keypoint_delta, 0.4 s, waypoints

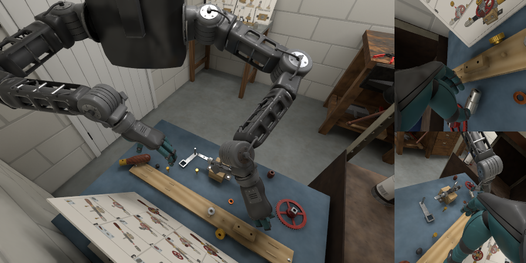R -127 463 331, 0 100 -1, 98 0 -21, 96, tips 15 -12 123, 21 106 124, 4 106 125, -13 107 122. L 204 565 189, 51 85 9, -9 -6 99, 40, tips 15 -19 124, 23 -75 125, 6 -75 125, -10 -40 66. Base. Camera 614, 1 73 68, 100 -1 0

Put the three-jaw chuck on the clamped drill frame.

R500500500t500500500 L511502478458503538498505539t500501500i500500500m500500500r500500500 B500500500
